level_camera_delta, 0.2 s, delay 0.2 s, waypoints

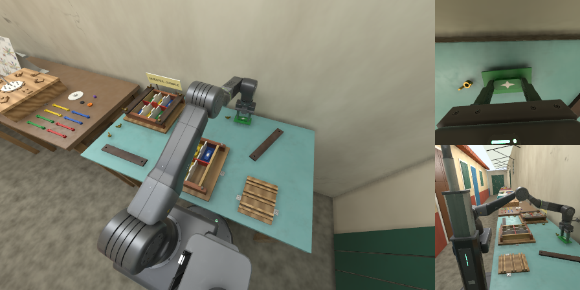R 161 679 659, 0 100 0, 95 0 -30, 59. Base. Head -68 56. Camera 710, 0 83 56, 100 0 0

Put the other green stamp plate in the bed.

R473433460500478500490 B500500500 E500500
